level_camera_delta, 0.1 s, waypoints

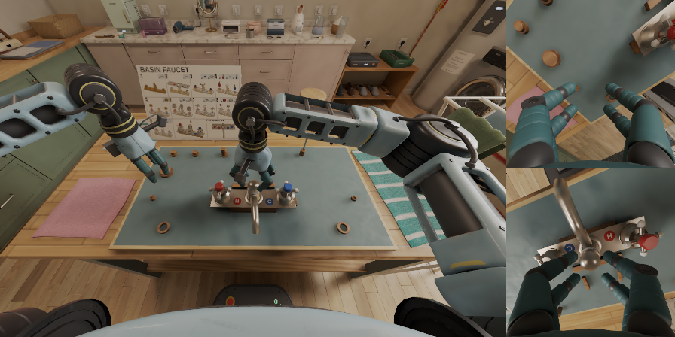R 1 386 269, 0 100 -1, -95 0 31, 34, tips 19 -25 131, 19 25 131, -19 24 131, -19 -24 131. L -272 362 289, 1 100 0, 77 -1 -64, 40, tips 18 28 132, 19 -28 131, -19 -28 131, -19 28 131. Base. Head 0 51. Camera 534, 0 78 63, 100 0 0

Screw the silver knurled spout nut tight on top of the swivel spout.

R501502500500500500500t500500500i500500499m500500500r500501500 L493500500500498501500t500500500i500500500m500500500r500500500 B500499500 E498499
